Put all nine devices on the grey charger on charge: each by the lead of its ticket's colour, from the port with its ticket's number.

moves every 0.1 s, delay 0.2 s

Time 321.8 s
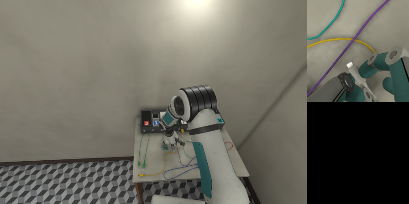C543 R528723375523597497404523514059t500528599i513497631m525534635r475534635l488497631e526574326

Rm497495500r504495500
Rm496494500r504494499
Rm496494499r504494499
Rm496494499r504494499
Rt500500499m496494498r504494498
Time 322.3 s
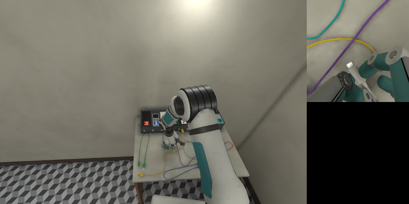C543 R528723375523597497404523514049t500528600i513497631m521529636r480529636l488497631e526574326

hold
hold
Rm497496501r503496501
hold
Rt500500501m496495498r504494498
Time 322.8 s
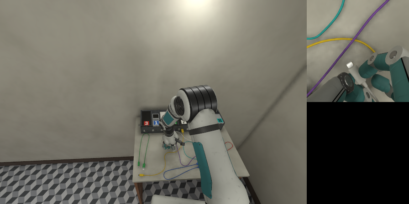C543 R528723375523597497404523514037t500528599i513497631m516521634r484521634l488497631e526574326

Rm495494496r505493496
Rm495493496r505493496
Rm496494497r504494497
Rm496494497r504494496
Rt500500499m495494496r505494495
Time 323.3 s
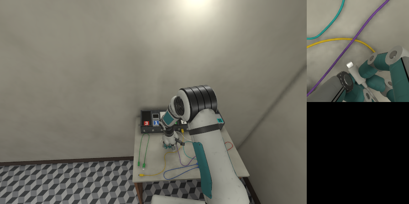C543 R528723375523597497404523514027t500528600i513497632m511515632r489514632l488497631e526574326

hold
hold
hold
hold
Rt500500501
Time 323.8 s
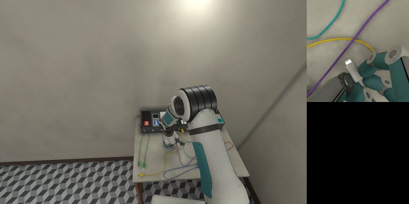C543 R528723375523597497404523514020t500528599i513496632m509510631r491510630l488496631e526574326

R501499499500499500500
R508497498501494499500m497498498r503498498
R518495497502487497500
R526492496503478496500
R531490496504469495500
R528488501505464496500
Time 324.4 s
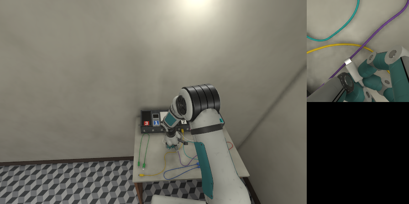C543 R533722374526597502403526501020t500528600i513496632m509510631r491510630l488496631e527573325

R523486508505464498500
R519484514505464498500
R517483518504462499500
R515484520504461499500
R513485519504465499500
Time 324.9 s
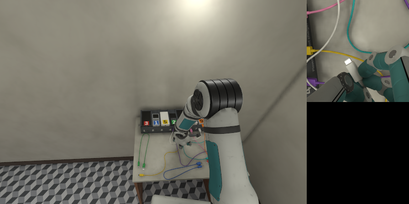C543 R546714380518594529429533437020t500528600i513496632m509510631r491510630l488496631e538563319

R510488516503472499500
R508491514502480500500
R505494511501486501500
R504496509500488502500
R504498511500486500500
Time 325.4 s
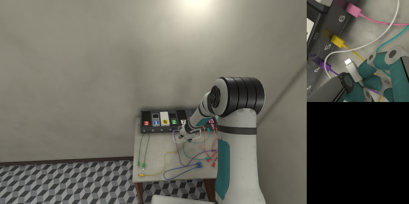C543 R550709389503592538464537414020t500528600i513496632m509510631r491510630l488496631e546561317

R503502516500481496500
R502505520500479493500
R501507519500482494500
R500505514500488497500
R501501506500494499500
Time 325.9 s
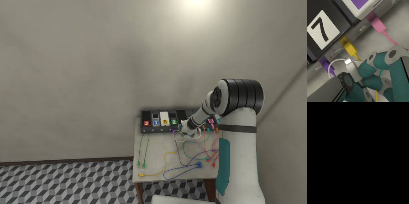C543 R551711398496593537499537407020t500528600i513496632m509510631r491510630l488496631e549566321

hold
hold
hold
hold
hold
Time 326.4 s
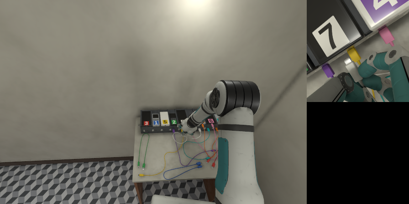C543 R552711400495593537504537407020t500528600i513496632m509510631r491510630l488496631e550567322

R500500502
R500500506500500499500
R500500506
R500499505500500500500
R501499503
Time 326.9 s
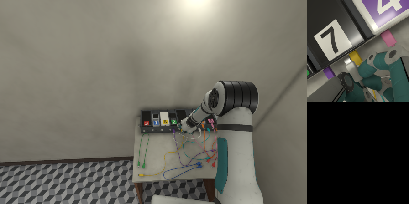C543 R551712402495593537504537407020t500528600i513496632m509510631r491510630l488496631e549568323

R501499503
R501498504
R500498505
R500498505
R501498506
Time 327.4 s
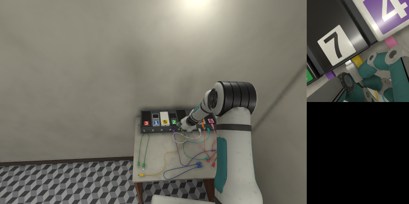C543 R551712404495593536504536407021t500528600i513497632m509511631r491511630l488497631e549569324

R501498507
R501498507
R501497508
R501497508
R500497508
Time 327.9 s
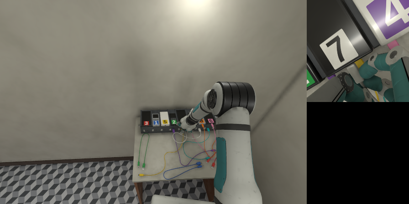C543 R551712406495593536504536407022t500528600i513498631m509513631r491512631l488498631e549570325

hold
hold
R501497503
R501498500t500500499i497499498m498497498r502497498l504500497
R501499500
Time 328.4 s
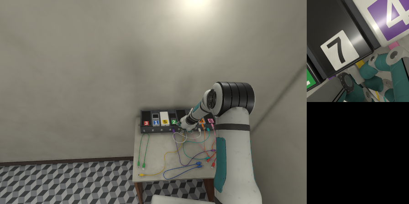C543 R551712406495593536504536407023t500528600i514498631m509514632r492513631l488498631e549570325

Ri496500498m498498499
Rt500500499
hold
R501498501i502499500m501502500r499502500l496499503
Rt500500501l498499500
Rr499502500
Rt500500502i504499503m503503503r497503503l496498503
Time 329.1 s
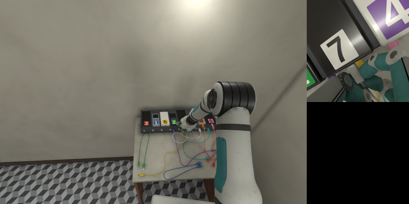C543 R551712405495593536504537407023t500528598i514498632m510513632r491513631l488497631e549569324

Ri504498503m503503503r496503503l496498503
Rt500500499m504503503l496498503
Rt500500499i504497503m503504503r497503503l496498503
Ri504496503m503504502r497504503l496498503
Rt500500499i503495503m502504502r498504502l495499503
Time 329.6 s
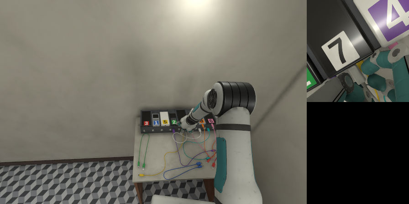C543 R551711405495593537504537407031t500528599i518496634m514518634r487517634l483495634e549569324

Ri504495502m503504502r498504502l495499502
Ri504496502m503504502r497504502l495499502
Rt500500501i504496502m503504502r497504502l495498502
Ri504497502m503504502r497504502l495498502
Rt500500502i504497502m503504502r497504502l495498502
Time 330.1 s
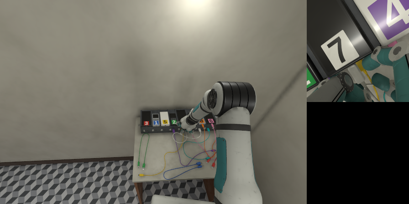C543 R551711405495593537504537407039t500528598i522493637m517523637r484522637l477493638e549569324

R501498498i519493507m512517505r488517505l480493506
R501494495i520493507m512517505r488517505l480492506
R501488491i520493506m513518504r487518504l480491505
R502481487i521492504m513518501r487518502l479492502
R502475483i521493502m513518500r487518500l478493501
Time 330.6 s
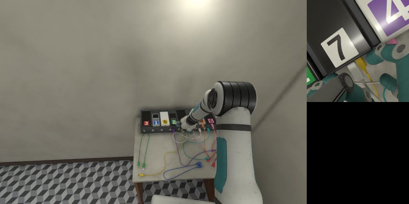C543 R551710404495593537504537407066t500528600i537489643m529539643r472538643l459487644e549567322

R502469482i522493501m510514500r490514500l478494499
R501468484i520494499m506508501r494509501l485496500
R501472488i513495500m503504502r497504502l491497501
R501480493i509497501m502503502r498503502l495498501
R501490497i506498501m502504502r497503502l495498501
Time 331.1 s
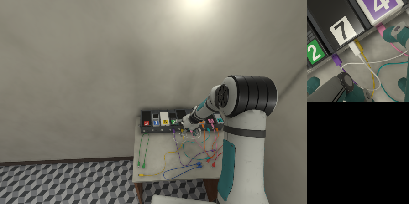C543 R551695396495593537504537407100t500528600i566479646m543560645r458559645l431478645e549555310

Ri506498501m503505501r496504501l494498501
R501499499i506498500m504505500r496505501l494498501
Ri505498500m503504500r496505500l495499500
hold
Rt500499509i491503500m494492500r505493500l509503500
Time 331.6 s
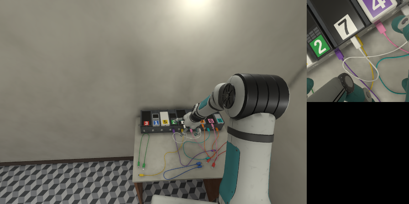C543 R551691395495593537504537407111t500528600i577475647m548566647r452565647l422475647e548553308

Rt500485535i460513486m475466486r525466486l540513486
Rt500474543i449517464m468456464r532456464l551516464
Rt500474534i460513465l540513465
Rt500483516
Rt500494505
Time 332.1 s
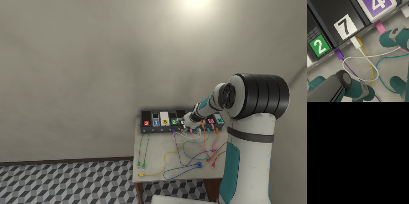C543 R551691395495593537504537407056t500517631i543486636m527537636r473537636l456486636e548553308

Rt500498501i499500495m499499495r501499495l502500495
Rl501500496
hold
Rt500503497i494502502l506502502
Rt500521479i492503503l508503503
Rt500521478i499500506l501500506
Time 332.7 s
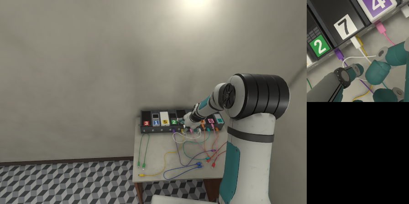C543 R551691395495593537504537407020t500501646i525492609m516522608r484522608l475492609e548553308

Rt500518478i505498508l494498508
Rt500510480i508498509l492498509
Rt500507481i506498508l494498508
Rt500504481i505499507l496499507
Ri504499506l496499506
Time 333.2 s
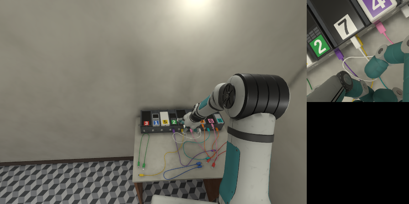C543 R551691395495593537504537407037t500526613i528491620m516522608r484522608l472491620e548553308

Ri504499506l496499506
Ri504499506l496499506
Ri504498506l496498506
Ri504498506l495498506
Ri505498505l495498505
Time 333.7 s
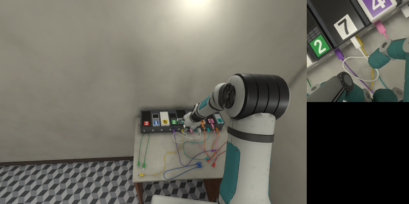C543 R551691395495593537504537407039t500528600i533489630m516522608r484522608l467489629e548553308

Ri505499505l495499505
R499498493499500501500i505499505l495499505
R495498485498500503500i505498505l495498505
R490504472496502507500i505498505l495498505
R486513460493503511500i506498504l494498504
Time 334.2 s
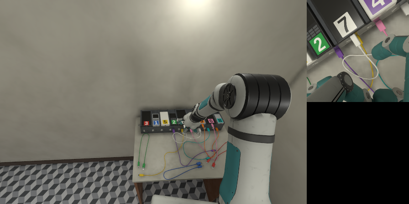C543 R551691393494593536504536407039t500528600i540487637m516522608r484522608l460487637e548553308

R485518455493504514500i506498504l494498504
R486519456494506515500i507498504l494498504
R486518457496507515500i506498503l494498504
R485518457497508515500i507498503l494498503
R484519456497508513500i506498503l494498503
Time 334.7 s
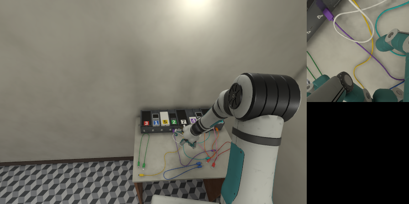C543 R542699371475593527489525404039t500528600i549484644m516522608r484522608l451484643e550552306

R483520455497508510500
R487519462498506506500l497499501
R492517475498504503500
R496511487498502502500
R499504495
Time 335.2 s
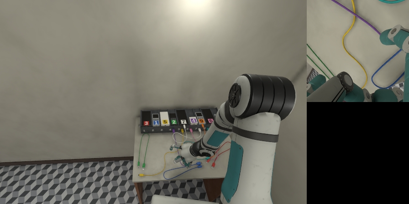C543 R533710350462589527472517406039t500528600i556482647m516522608r484522608l444482647e553555310

hold
hold
R501511499
R500522499
R500523499
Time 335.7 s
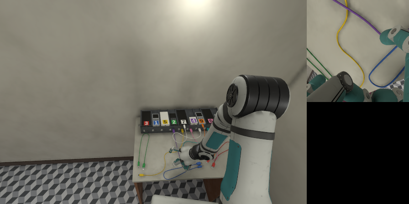C543 R533714348462588526471516406038t500528600i556482647m516522608r484522608l444482647e554558314

R501518499
R501512498
R500507499
R495502498
R490500495
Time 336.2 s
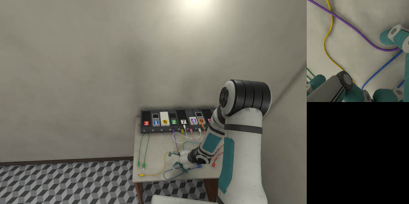C543 R532723348462588526471516406038t500528600i556482647m516522608r484522608l444482647e555566321

R487500493i501501500
R486500493i502501499
R485499495i502502499
R485499496i503503499
R485500496i501502500
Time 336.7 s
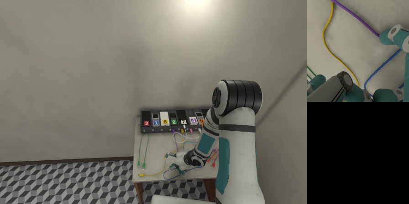C543 R525723346462589526471516406039t500528600i557482646m516522608r484522608l444482647e549566322

R485500495i499500501
R484499495
R484499496i498502502
R485500496i498503501
R485500495i499503500
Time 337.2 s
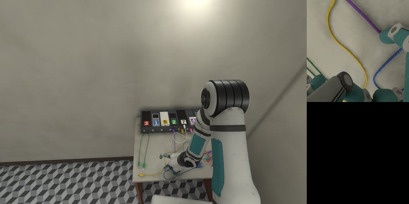C543 R517723344462589527471516406038t500528600i557480647m516522608r484522608l444482647e542566322

R485500494i500506499
R485499495i501508498
R484499495i501505499
R485500495i501502500
R492500497
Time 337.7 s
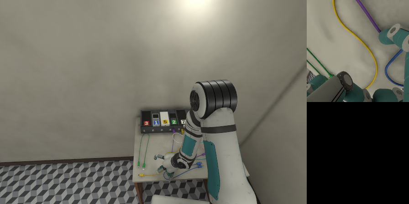C543 R508723342462589527471516406038t500528600i556482646m516522608r484522608l444482647e532566321

R498499498
hold
hold
R495500503
R489500508
R486500509
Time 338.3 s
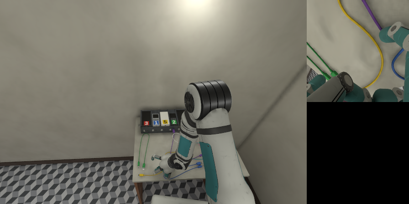C543 R505723342462589527471516406038t500528600i557478646m516522608r484522608l444482647e530566320

R488499508
R494497504
R500494500
R503485499
R502476499
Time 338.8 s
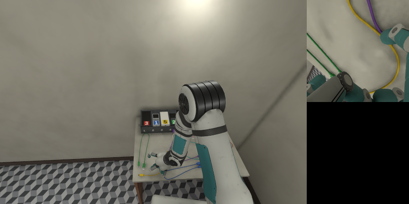C543 R500723346462589526471516406038t500528600i557481646m516522608r484522608l444482647e527565319

R501474499
R500476499
R501485499
hold
hold
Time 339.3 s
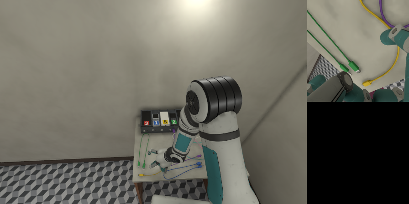C543 R500711346462588527471516406039t500528600i557482646m516522608r484522608l444482647e529556310

hold
R509496501500503500500
R519494503500506500500
R535498506499510500500
R548504509498515499500
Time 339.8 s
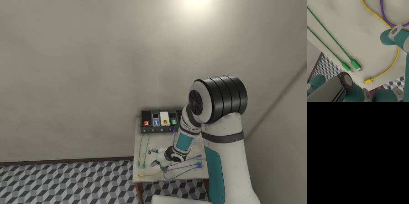C543 R503710346463589527468516406038t500528600i557482646m516522608r484522608l444482647e532554309

R554507512494521495500
R553508512490525491500
R547506511489526488500
R542505510489527487500
R536504510490525486500
